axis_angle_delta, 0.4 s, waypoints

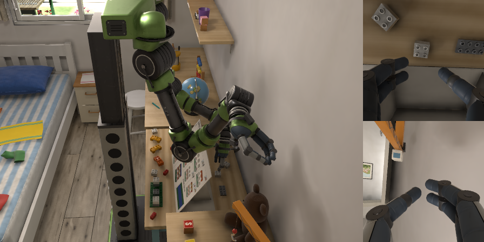R 384 -636 678, 41 -86 -30, 85 48 -20, 6, tips 0 -12 146, 12 11 147, -12 11 147. L 407 -72 91, -12 1 -99, -7 -100 0, 44, tips 0 31 145, 12 -30 147, -12 -30 147. Base. Camera 73 -1266 1305, 9 79 -61, 100 -9 2

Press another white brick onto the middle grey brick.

right position: 0.0 0.0 0.0; gripper: 0.6; thumb: 0.0 0.0 0.0; index: 0.0 0.0 0.0; middle: 0.0 0.0 0.0
left position: 0.4 0.5 -3.3; rotation: -0.15 -0.35 0.92 1.6; gripper: 4.4; thumb: 0.0 0.0 0.0; index: 0.0 0.0 -0.1; middle: 0.0 0.0 0.0
